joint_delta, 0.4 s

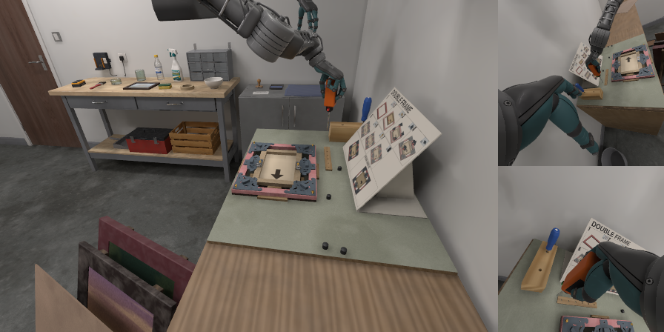R joints 52 11 -88 88 16 -87 99, 500 46 1077, 2 2 -100, 96 -29 1, 36, tips 15 21 124, 24 71 125, 7 72 125, -10 42 56. L joints 61 105 -71 121 119 -51 -50, 381 401 1294, 0 0 -100, -57 82 0, 96, tips 15 13 123, 24 -104 125, 7 -107 125, -10 -40 66. Torso joints 649. Base. Camera 399 -1039 1392, -19 83 -52, 98 20 -5

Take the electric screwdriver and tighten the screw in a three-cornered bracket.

R438570496596460410624485t503533489i498482495m499482494r500500500 L500499501499499499501500t500500500i500498499m500500500r500500500
